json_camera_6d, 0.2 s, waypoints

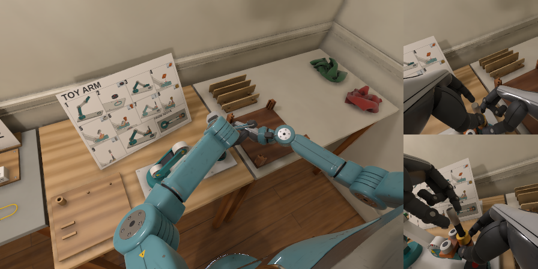R 78 27 827, -83 55 15, -41 -75 51, 11, tips 14 28 125, 15 64 126, 7 45 62. L 74 -11 768, 31 39 87, 46 74 -50, 16, tips 15 -25 124, 16 -67 125, 7 -44 70. Base. Camera 771, 7 -59 -81
{"right": {"position": [0.078, 0.027, 0.827], "rotation": [-0.391, -0.365, -0.845, -0.408, -0.754, 0.515], "gripper": 0.011, "thumb": [0.014, 0.028, 0.125], "index": [0.015, 0.064, 0.126], "middle": [0.007, 0.045, 0.062]}, "left": {"position": [0.074, -0.011, 0.768], "rotation": [0.834, -0.550, -0.051, 0.456, 0.738, -0.497], "gripper": 0.016, "thumb": [0.015, -0.025, 0.124], "index": [0.016, -0.067, 0.125], "middle": [0.007, -0.044, 0.070]}, "base": [0.000, 0.000, 0.000]}

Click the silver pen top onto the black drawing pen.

{"right": {"position": [0.078, 0.027, 0.827], "rotation": [-0.390, -0.365, -0.845, -0.408, -0.754, 0.515], "gripper": 0.000, "thumb": [0.015, 0.037, 0.122], "index": [0.016, 0.054, 0.123], "middle": [0.007, 0.045, 0.062]}, "left": {"position": [0.075, -0.011, 0.768], "rotation": [0.834, -0.549, -0.052, 0.456, 0.739, -0.497], "gripper": 0.018, "thumb": [0.015, -0.024, 0.124], "index": [0.015, -0.069, 0.125], "middle": [0.007, -0.044, 0.072]}, "base": [0.000, 0.000, 0.000]}
